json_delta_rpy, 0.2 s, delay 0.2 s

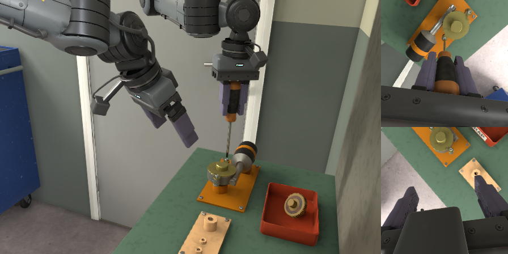R 272 -92 202, 26 44 -86, 86 -51 0, 94. L 346 72 202, 1 0 -100, -84 -54 -1, 28. Base. Camera 505 -634 461, -32 86 -40, 93 36 5

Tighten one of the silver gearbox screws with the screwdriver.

{"left": {"position": {"x": -0.4, "y": 0.0, "z": -6.6}, "rotation": {"roll": 0.0, "pitch": 0.0, "yaw": -6.7}, "grip": 0.00}}
